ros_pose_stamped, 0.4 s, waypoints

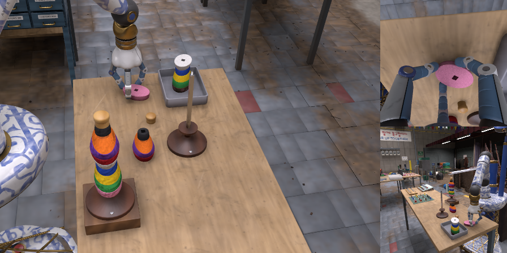R 517 104 820, -1 -1 -100, 56 -83 0, 46, tips 0 -19 145, 31 15 146, -35 18 146. Base. Camera 46 -844 1610, 45 59 -67, 82 -56 6
pose: {position: {x: 0.5174, y: 0.1041, z: 0.8201}, orientation: {x: 0.956, y: 0.294, z: -0.005, w: 0.001}}
gripper: {position: 0.0463}
thumb: {thumb_x: 0.0000, thumb_y: -0.0193, thumb_z: 0.1454}
index: {index_x: 0.0308, index_y: 0.0153, index_z: 0.1460}
middle: {middle_x: -0.0353, middle_y: 0.0184, middle_z: 0.1463}
base: {forward: 0.0000, left: 0.0000, turn_left: 0.000}

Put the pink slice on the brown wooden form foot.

pose: {position: {x: 0.5174, y: 0.1034, z: 0.8330}, orientation: {x: 0.952, y: 0.305, z: -0.005, w: 0.001}}
gripper: {position: 0.0312}
thumb: {thumb_x: 0.0000, thumb_y: -0.0137, thumb_z: 0.1430}
index: {index_x: 0.0173, index_y: 0.0103, index_z: 0.1425}
middle: {middle_x: -0.0221, middle_y: 0.0128, middle_z: 0.1435}
base: {forward: -0.0001, left: -0.0002, turn_left: 0.000}
